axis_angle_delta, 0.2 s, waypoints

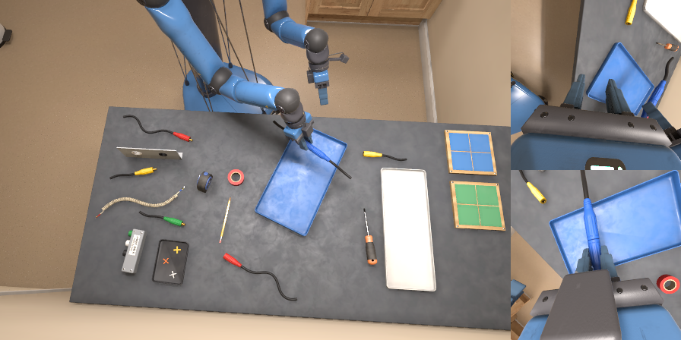R 651 -76 156, 43 11 -90, 25 -97 0, 20. L 554 102 138, 51 -12 -85, 65 -59 47, 40. Base. Camera 892 -495 1297, -23 19 -95, 64 77 -1

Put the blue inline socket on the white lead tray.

right position: 0.0 0.0 0.0; rotation: 0.35 -0.94 -0.01 0.1; gripper: 0.0
left position: 0.0 0.0 0.0
base: 3.5 2.4 0.1
